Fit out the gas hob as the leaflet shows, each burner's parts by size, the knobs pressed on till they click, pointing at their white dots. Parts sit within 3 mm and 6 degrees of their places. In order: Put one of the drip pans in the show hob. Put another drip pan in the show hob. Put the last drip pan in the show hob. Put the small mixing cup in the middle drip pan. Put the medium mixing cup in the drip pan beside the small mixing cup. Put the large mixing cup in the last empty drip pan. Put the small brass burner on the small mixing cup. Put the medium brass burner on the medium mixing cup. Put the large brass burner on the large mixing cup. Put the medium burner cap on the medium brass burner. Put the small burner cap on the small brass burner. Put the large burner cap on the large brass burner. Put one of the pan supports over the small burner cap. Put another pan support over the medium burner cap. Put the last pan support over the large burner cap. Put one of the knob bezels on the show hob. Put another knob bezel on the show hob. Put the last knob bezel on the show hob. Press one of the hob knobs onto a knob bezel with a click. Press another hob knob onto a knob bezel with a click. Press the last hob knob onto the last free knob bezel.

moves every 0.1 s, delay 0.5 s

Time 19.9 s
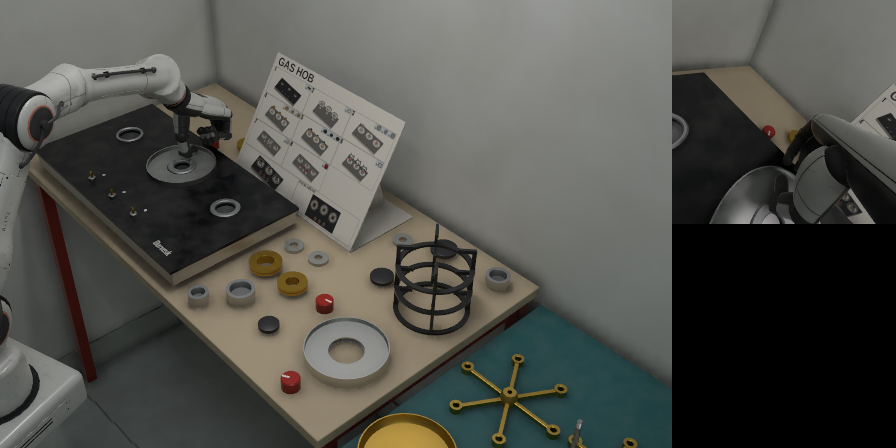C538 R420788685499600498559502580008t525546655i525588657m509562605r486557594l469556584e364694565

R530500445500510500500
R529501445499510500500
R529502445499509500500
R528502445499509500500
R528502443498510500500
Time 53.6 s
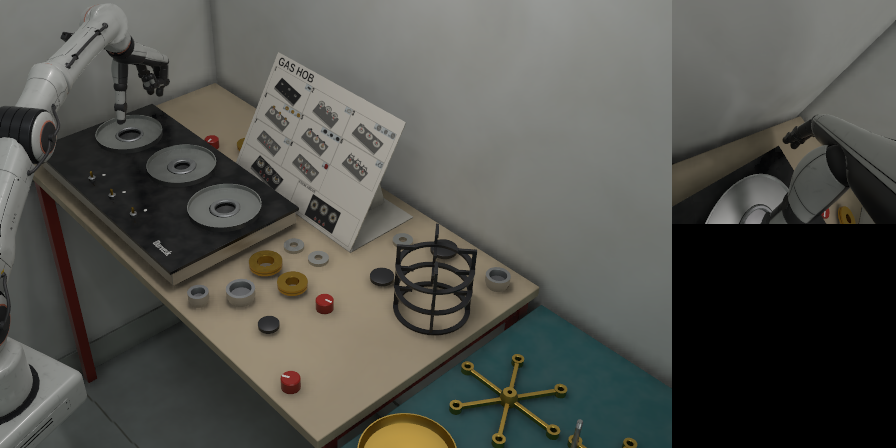C538 R378777722499600496534505594136t521484675i534648677m509649678r486557594l470555584e355718590

R519497446t500511500i500488500m500488500
R520498441499502500500t500515500i500488500m500488500
R521498440499502500500t500514500i500487500m500488500
R521499440499502500500t500511500i500488500m500488500
R521499440t500509500i500488500m500488500
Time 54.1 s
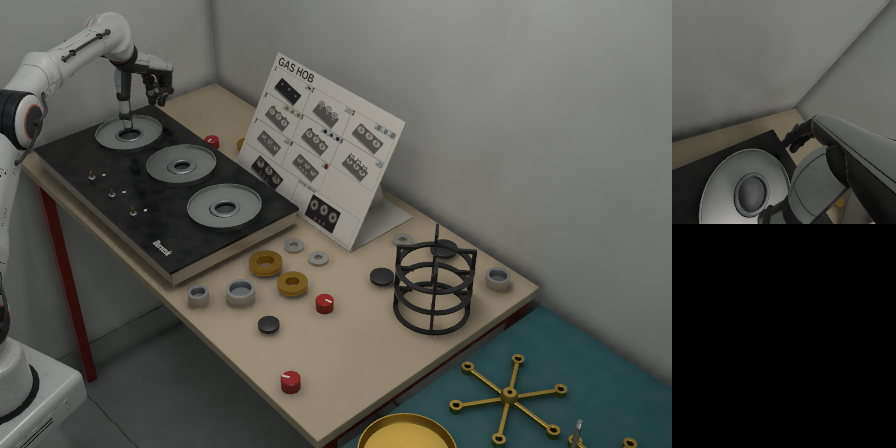C538 R384775707499600497535503594112t522502677i534634678m509636678r486557594l470555584e355702578

R521499440498502500500t500508500i500488500m500488500
R521499441498502500500t500508500i500495500m500488500
R520499441498502500500t500502500i500495500m500495500
R521498440t500502500i500496500m500496500
R521498441498501501500t500499500i500499500m500499500
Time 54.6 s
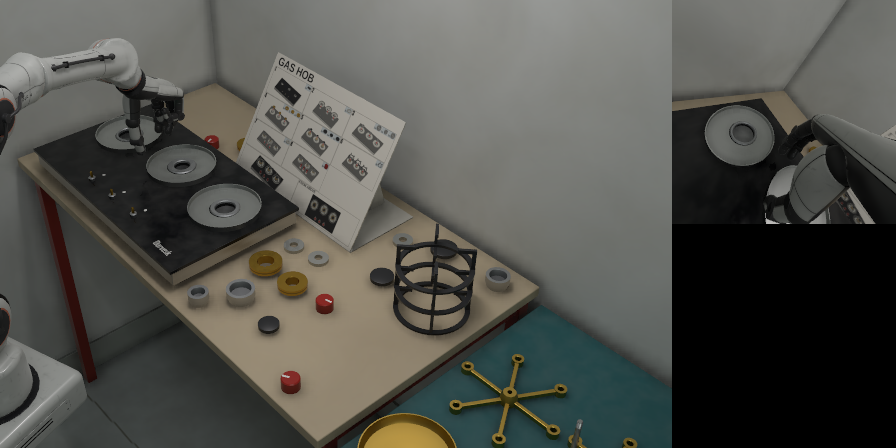C538 R394775675499600498538502592073t522521677i534614678m509616678r486557594l470555584e354684552

R521499441499502501500t500509499i500497500m500494499r500500498l500501498
R521499441499502500500t500502500i500499500m500499500r501500500l500500501
R521498441t500506499i500496499m500497499r500500499l500500499
R521498440498501500500t500498500i500501500m500502500r500500501l500500501
R521499441498502500500i500501500
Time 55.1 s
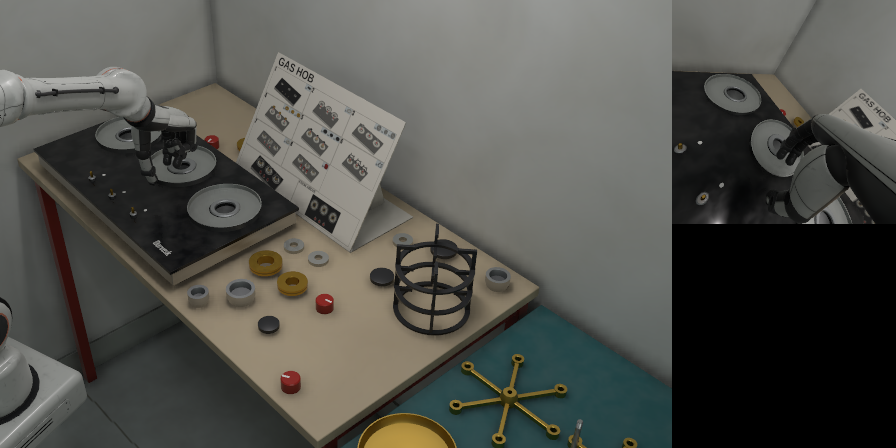C538 R405774643499600498541502591053t522528677i534603678m509604678r486557594l470555584e349677529

R522500441498502500500t500497501m500502501
R522501441498502500500
R520505444
R520510446498501500500
R518514452498501500500
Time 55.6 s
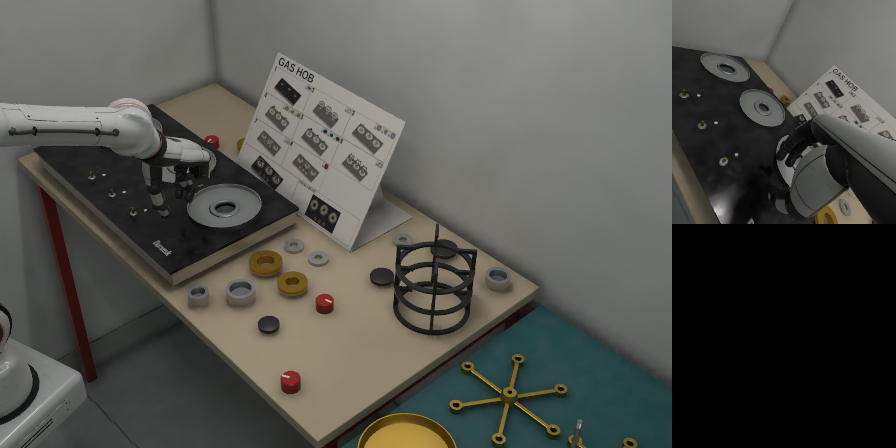C538 R416774611499600500544501590047t522533676i534601678m509601677r486557593l469556584e339675512

R515517460498501500500
R511518471498501500500
R507517482
R504514491
R503510496
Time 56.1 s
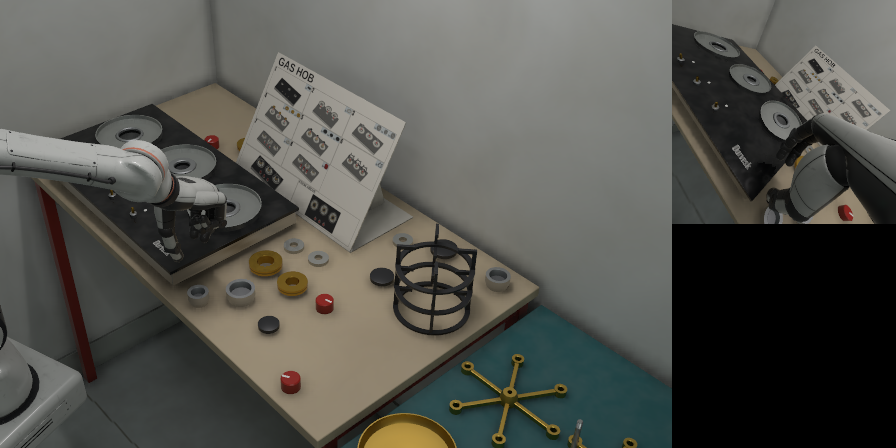C538 R427777580499600500548500588050t521531677i534602678m509602678r486557594l469556584e328676509

R501506498
R501503499
hold
hold
hold
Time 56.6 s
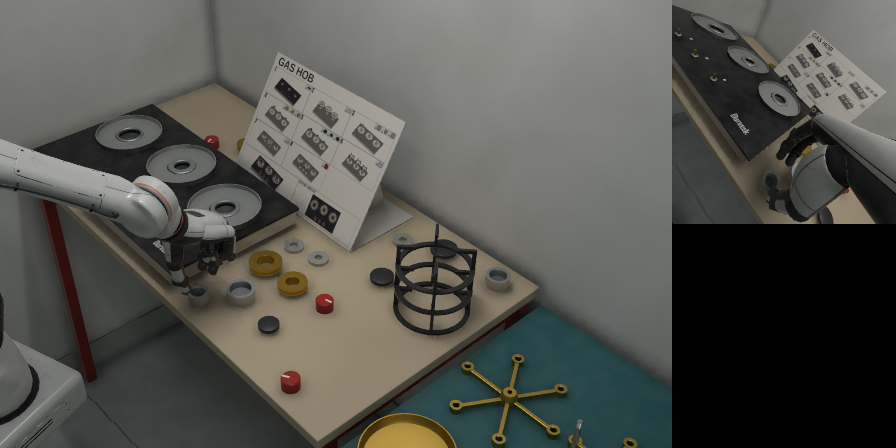C538 R431786568499600499548501587050t521531677i534602678m509602678r486557594l469556584e331676512

hold
hold
R499500501
hold
hold
R500500500
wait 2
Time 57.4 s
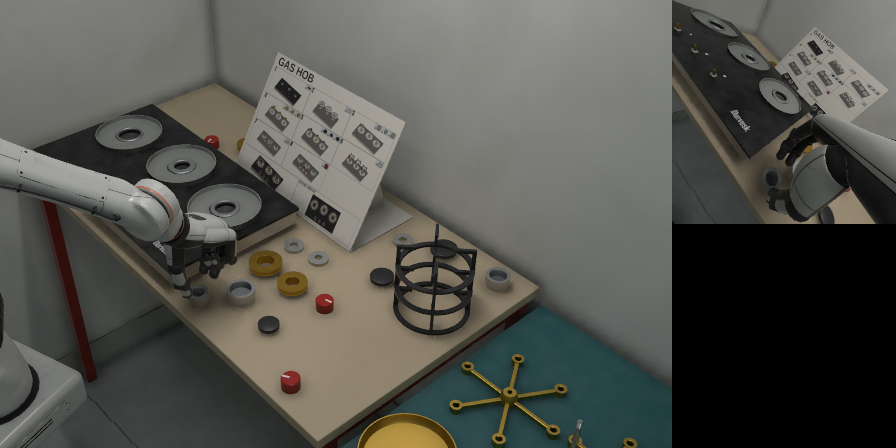C538 R431787568499600498548502587050t521531677i534602678m509602678r486557594l469556584e332676512

R499503500
R499506499
R499510499
R499512499
R499511499
R500509500
R500506500
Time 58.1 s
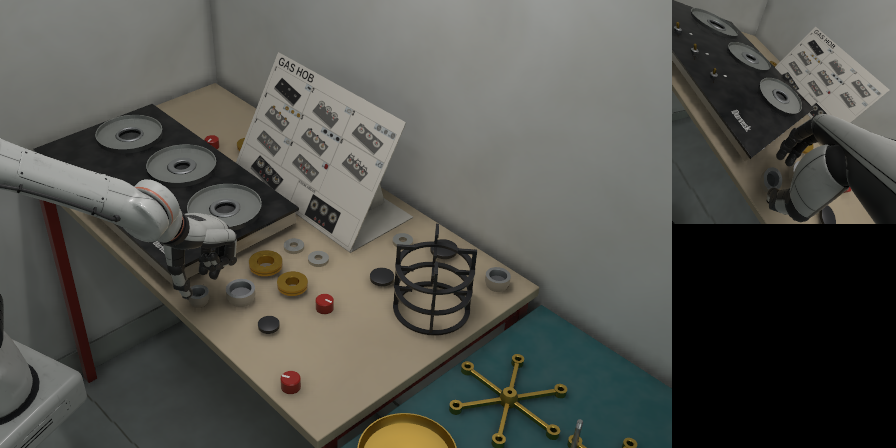C538 R431788568499600498548502587050t521531677i534602678m509602678r486557594l469556584e332676512

R500503500
R500501500
hold
hold
Rt500506500i500496500m500495500
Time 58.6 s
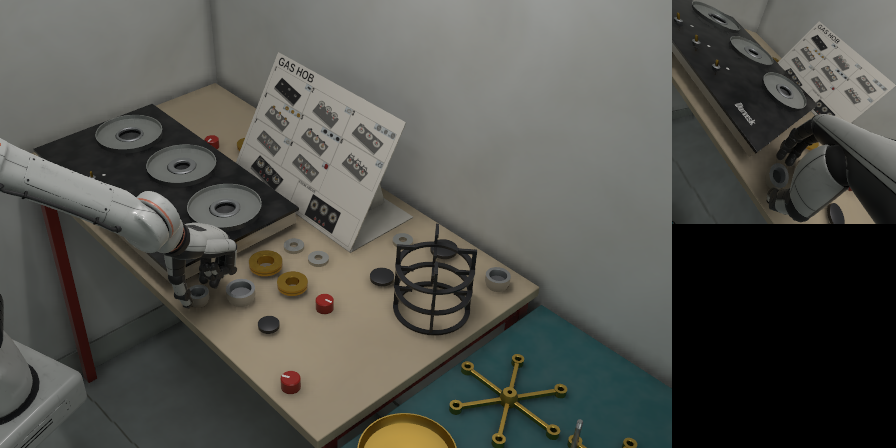C538 R431794568499600498548502587050t521531677i534602678m509602678r486557594l469556584e335676513

Rt500511500i500491500m500490500
Rt500511500i500489500m500489500
Rt500504499i500499500m500498499r500500499
Rt500507498i499499499m500499498r500500496l501500497
Rt501510497i499498499m500498498l501501496
Rt501508498m500496499r500500496
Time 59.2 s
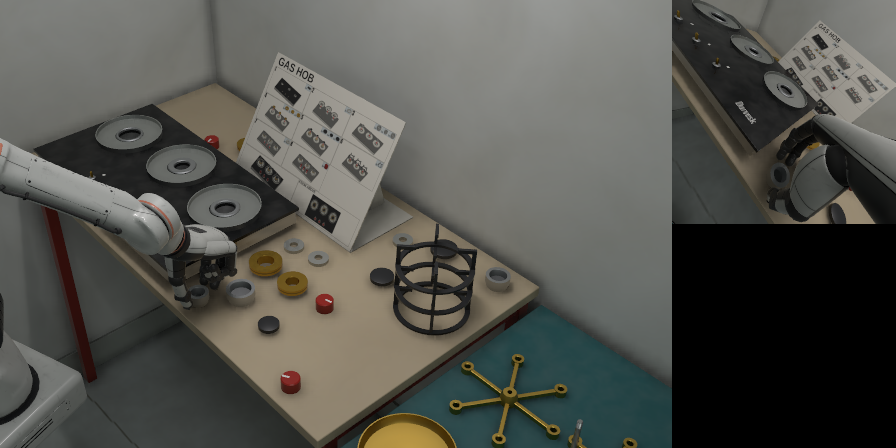C538 R431795568499600498548502588048t522532677i534601678m509601678r486557594l469556584e336675513

Rt501508498i500495499m500495499r500500496l501501496
Rr500500496
Rr500501496l501501497
Rr500501496l500501497
R499497500
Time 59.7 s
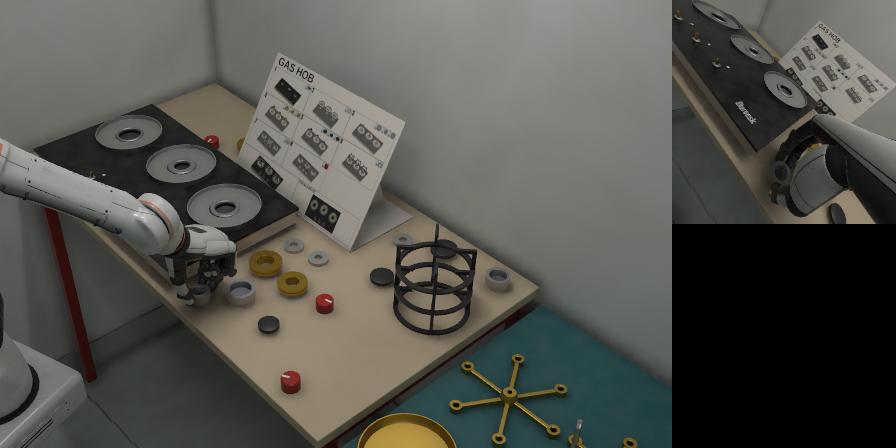C538 R431795568499600498548502587034t522540676i533596678m509596677r486557590l470556581e336675513

R499490500r499501496l500501497
R500482502
R500475505r499501497l500501497
R499469512r500502498
R498464522
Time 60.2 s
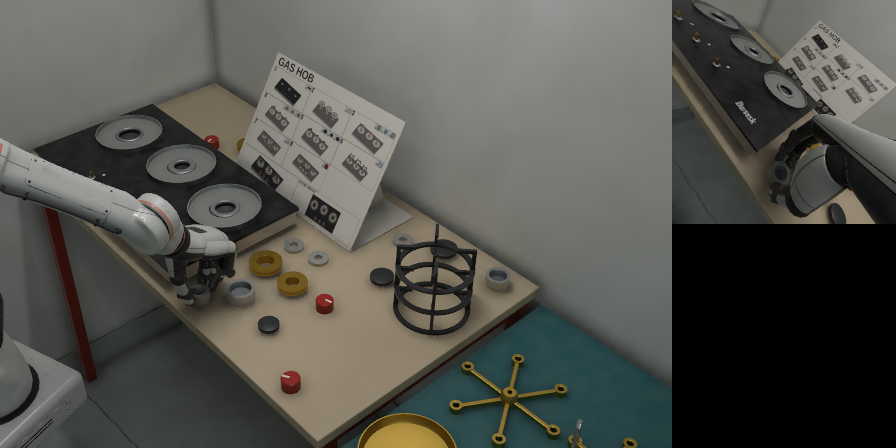C538 R431795568499600498548502587034t522540676i534596678m509595678r486558584l470558577e336675513

R496466534500499501500
R494473546
R492482553500498500500
R491491557
R489497558501498500500
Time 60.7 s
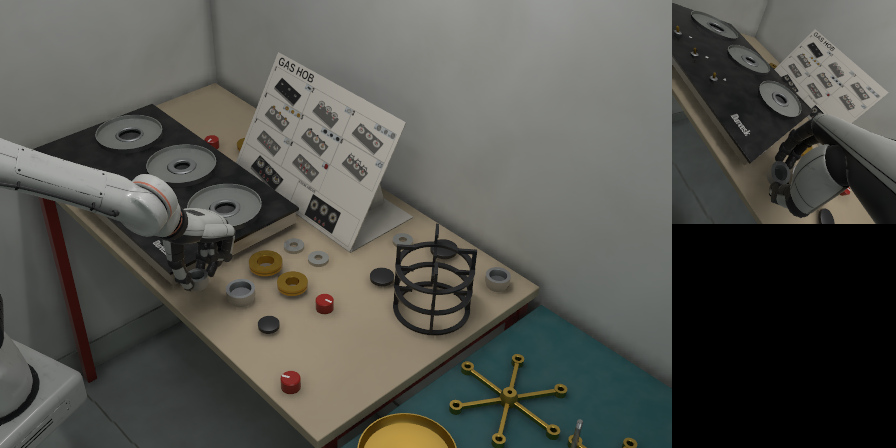C538 R431784571500600498549502587034t522540676i534596678m509595678r486559580l469559572e330676511

R487500559
R486501559502499500500
R486501559502498500500
R486500557
R485500557502499500500
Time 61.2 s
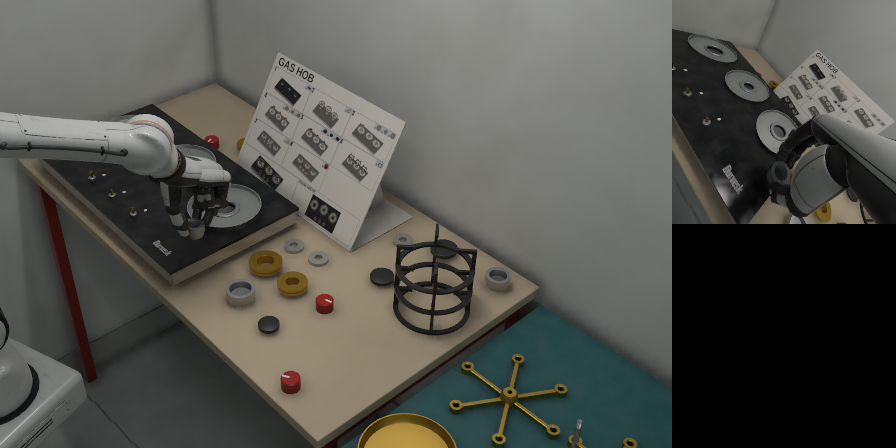C538 R428772595500600497547503588034t522540676i534596678m509595678r486560579l469559572e335676511

R484501557502498500500
R485502556
R487502551502499500500
R489504545502499499500
R492505538502499499500
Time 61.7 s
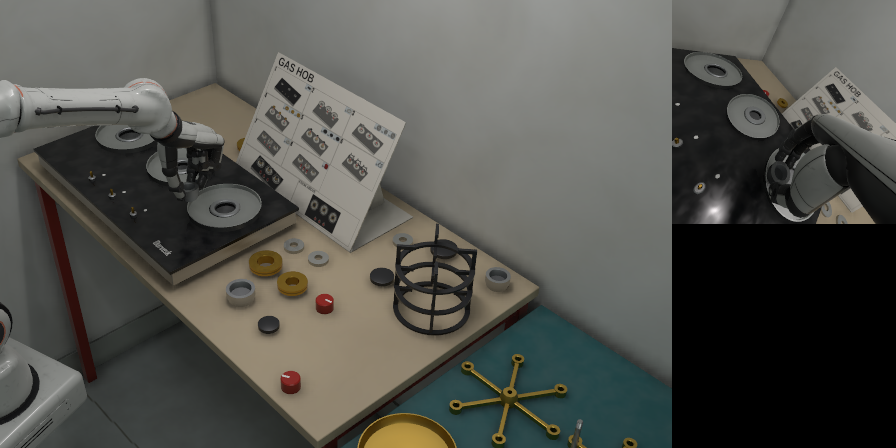C538 R421772628499600496544504590034t522540676i534596678m509595678r486560579l469559572e348676522

R494505528502499500500
R496504519
R498504511
R499504505
R500502502
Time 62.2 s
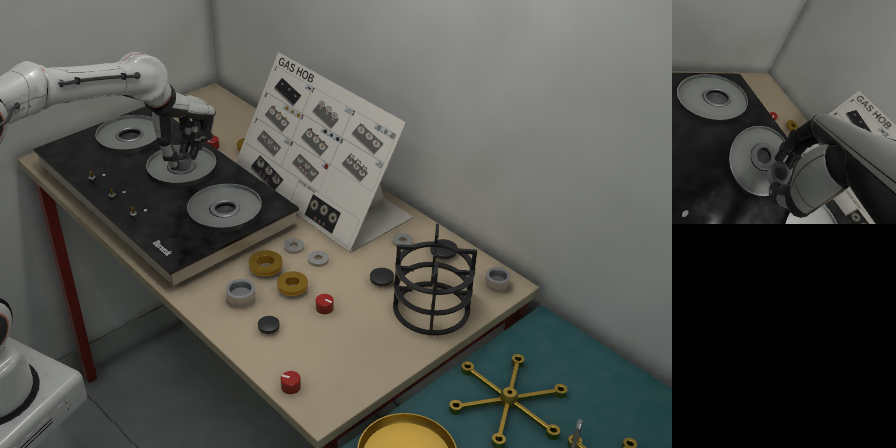C538 R413773657500600496542504591034t522540676i534596678m509595678r486560579l469559572e356680540

R500500500
hold
hold
hold
hold
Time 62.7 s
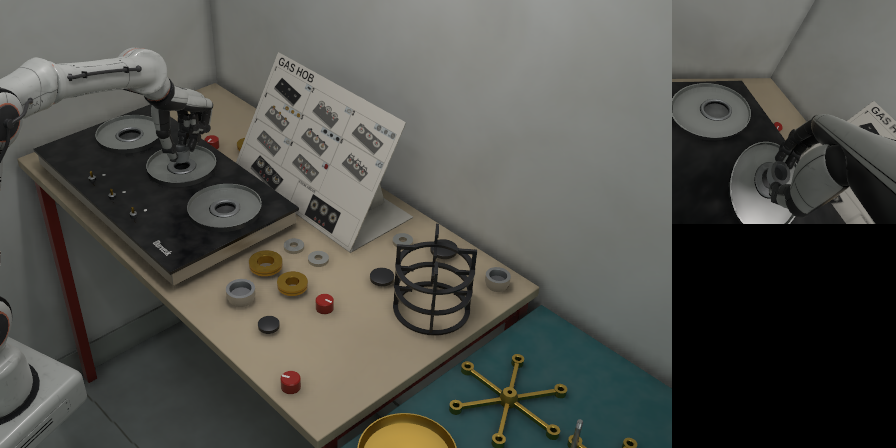C538 R411776668500600497541503591034t522540676i534596678m509595678r486560579l469559572e358683548

hold
R501499498
hold
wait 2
R499499499
R499501498
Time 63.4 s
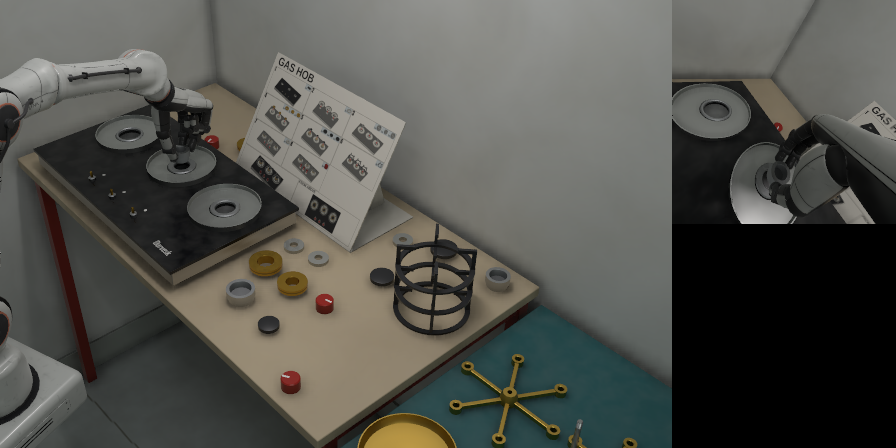C538 R411776668500600498541502591034t522540676i534596678m509595678r486560579l469559572e358683548

R499503497
R499505497
R500505498
R500505499
R500504499
R500504499
R500505499
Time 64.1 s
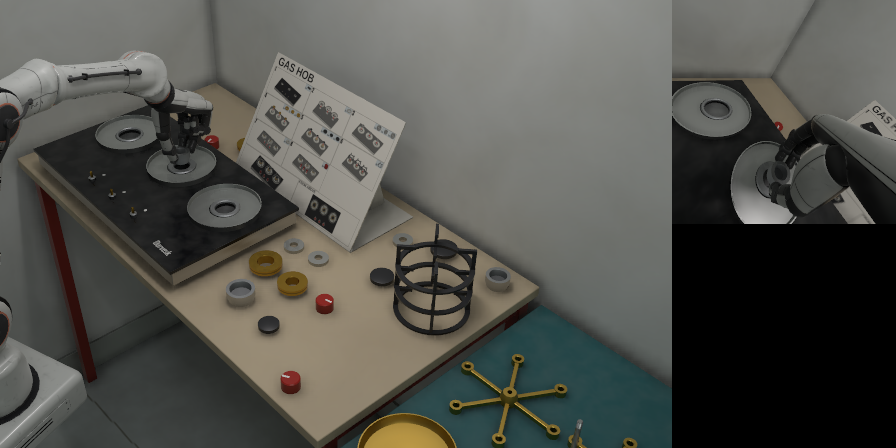C538 R411777667500600498541502591034t522540676i534596678m509595678r486560579l469559572e358683547

R500505499
R500505498t501505499i499496499m500497499
Rt500501500i500499500m500499500
Rt500499500i500501500m500501500
Rt500499500i500501500m500501500
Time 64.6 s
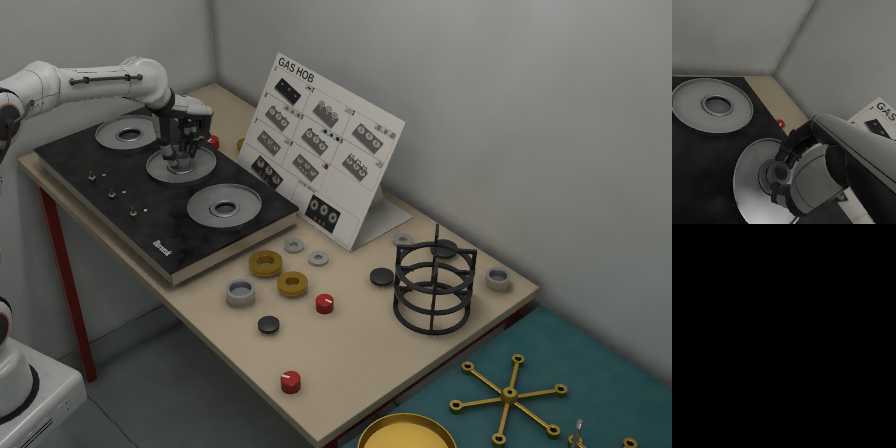C538 R411780667500600498541502591034t522540676i534596678m509595678r486560579l469559572e358683548

Rt500498500i500502500m500502500
Rt500497500i500502500m500503500
Rt500497500i500503500m500504500
Ri500502500m500502500
Rt500498500m500501500r500499502l501498503
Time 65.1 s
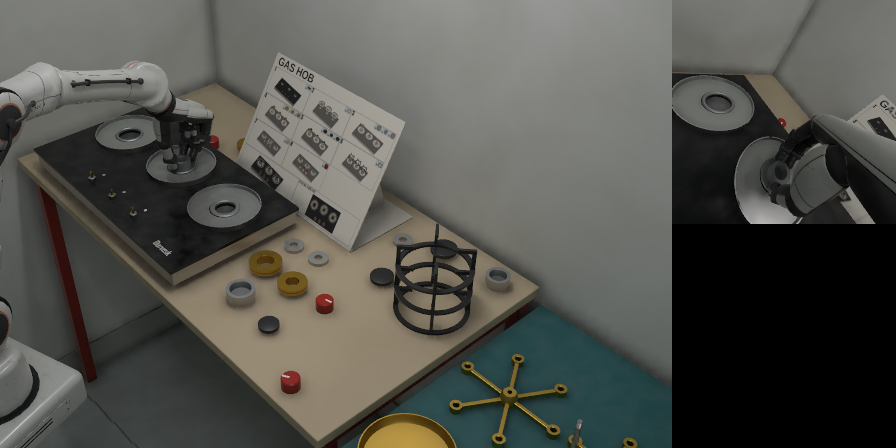C538 R411782667500600498541502591036t522539676i534597678m509596678r486560579l469559572e358683548

Rt500498500r500496505l501496504
Rt500497500r500498508l500499506
Rr500499506l500499504
Rr500500504l500501505
Rr500500503l500501504
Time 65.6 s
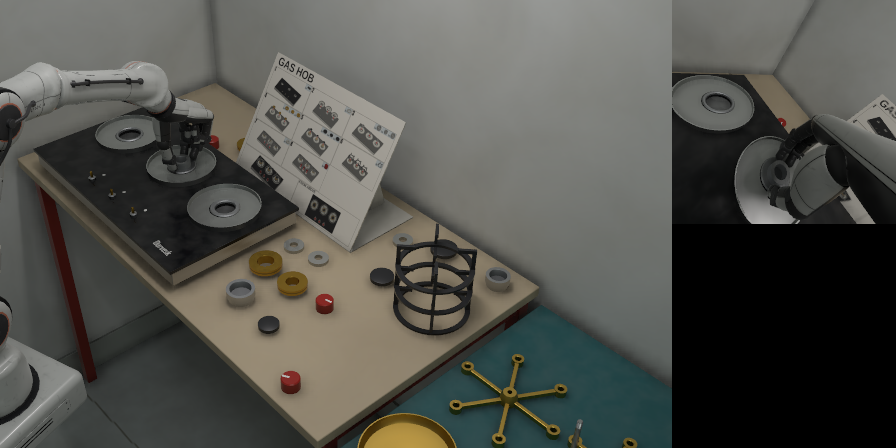C538 R411782667500600498541502591043t522536676i534600678m509600678r486560579l469559572e358683548

Rr500500503l500500504
R500497499r500500503
R500490499r500500503l501499501
R501482497t500496500i499503500m500504500r500500503l501499501
R508480491500504500500t500494500i499506500m500506500
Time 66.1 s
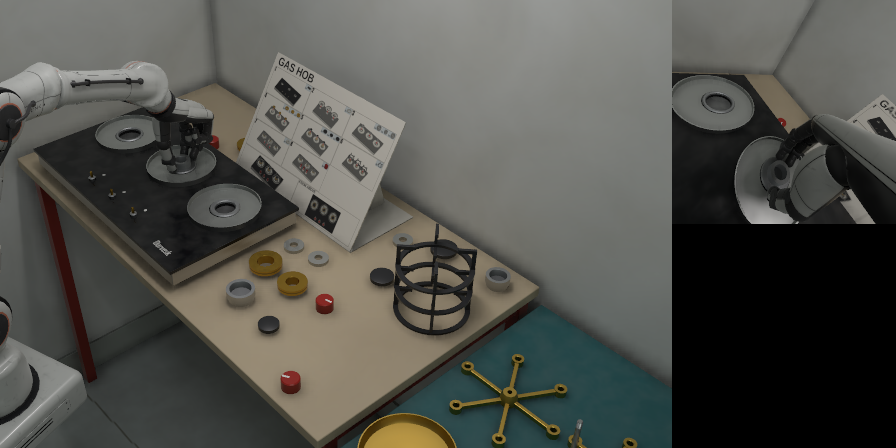C538 R411782667500600498541502591046t522533676i534600678m509600678r486557588l469556579e358683548

R516482483500508500500l501499501
R523489475500512500500
R527494471500514500500
R529498469499515500500
R530499469499515499500
